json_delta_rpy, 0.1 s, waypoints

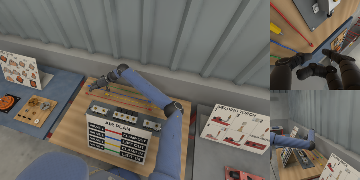R 688 413 114, -23 72 -66, -70 35 62, 0, tips 0 -20 168, 15 31 178, -15 -25 119. Base. Camera 195 -134 1063, 52 19 -84, 33 -94 -1

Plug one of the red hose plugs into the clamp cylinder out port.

{"arm": {"position": {"x": -7.1, "y": 50.5, "z": -10.0}, "rotation": {"roll": -8.8, "pitch": -7.3, "yaw": 6.2}, "thumb": {"thumb_x": 0.0, "thumb_y": -0.5, "thumb_z": 0.4}, "index": {"index_x": 0.0, "index_y": 0.8, "index_z": 0.5}, "middle": {"middle_x": 0.0, "middle_y": 0.0, "middle_z": -0.1}}, "base": {"forward": -0.4, "left": 0.1, "turn_left": 0.0}}
